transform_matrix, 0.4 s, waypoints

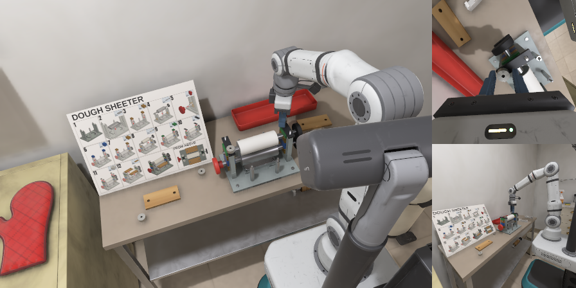R 463 19 924, 0 0 -100, -86 51 0, 33. Base. Camera -227 367 1697, 65 -11 -75, -28 -95 -10
matrix: -0.507 -0.862 -0.003 0.463 -0.862 0.507 0.003 0.019 -0.001 0.004 -1.000 0.924; gripper: 0.033
base: 0.000 0.000 0.000

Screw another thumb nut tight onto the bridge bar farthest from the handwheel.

matrix: 0.356 -0.934 -0.003 0.463 -0.934 -0.356 -0.001 0.019 0.000 0.004 -1.000 0.924
base: 0.001 0.000 -0.001
